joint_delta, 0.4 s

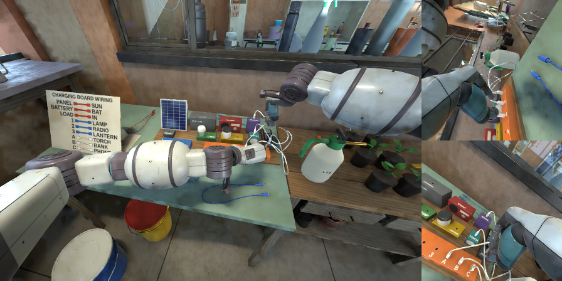R joints 117 46 -88 101 56 -71 61, 833 -168 187, 0 -1 -100, 100 0 0, 0, tips 24 46 133, 29 63 135, 9 56 79. L joints 90 36 -81 121 7 -49 15, 704 -90 113, 76 -3 -65, -20 94 -27, 12, tips 21 -35 153, 23 -81 155, 9 -54 93. Torso joints 404. Base. Camera 230 12 583, 75 10 -66, 14 -99 0

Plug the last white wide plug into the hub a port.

R504503496496502506496501t501504498i500497498m500500500 L503500500502503497499501t500501500i500500500m500500500 T498 B500500500
